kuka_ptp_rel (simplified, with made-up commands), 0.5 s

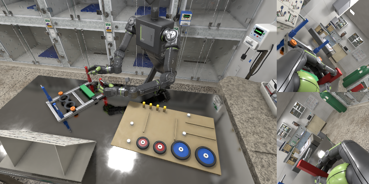R joints 38 0 -52 78 -57 -88 172, 633 -86 99, 100 1 0, 1 -100 -8, 8, tips 15 33 124, 23 55 125, 6 57 125, -10 43 56, -22 42 51. L joints 41 28 -32 66 127 -39 3, 637 111 112, 2 -100 -1, -100 -2 -4, 9, tips 16 -35 124, 24 -59 125, 7 -58 125, -10 -43 56, -22 -42 51. Torso joints 437. Base. Camera 956 804 725, -50 -53 -69, -73 68 1

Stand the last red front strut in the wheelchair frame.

R: PTP_REL {A1 -0.65, A2 -0.70, A3 1.14, A4 -0.70, A5 -1.12, A6 1.05, A7 -0.06}
R: GRIP(0.0)
L: PTP_REL {A1 -0.04, A2 -0.60, A3 0.45, A4 -1.04, A5 0.33, A6 -0.55, A7 -0.98}
L: GRIP(0.0)
L: SET_thumb({thumb_x -0.4, thumb_y -4.6, thumb_z -3.0})
L: SET_index({index_x -0.3, index_y 2.3, index_z -1.3})
L: SET_middle({middle_x -0.5, middle_y 2.0, middle_z -1.5})
